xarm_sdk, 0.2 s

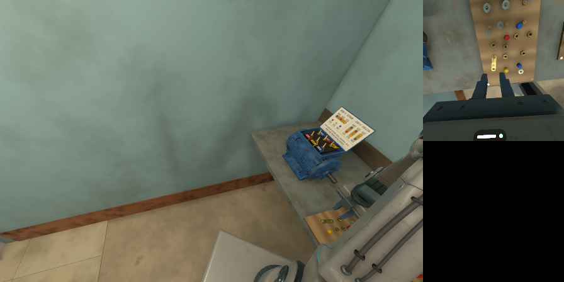R 405 -185 104, -1 1 -100, -83 -56 0, 24. Base. Camera -2 180 749, 64 26 -73, 38 -92 0
arm.set_servo_cartesian([404.6, -184.6, 104.1, 179.9, 0.4, -56.0])
arm.set_gripper_position(187)
base.move(0.0, 0.0, 0.0)

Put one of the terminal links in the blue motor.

arm.set_servo_cartesian([403.9, -188.1, 68.0, 179.8, -0.1, -61.5])
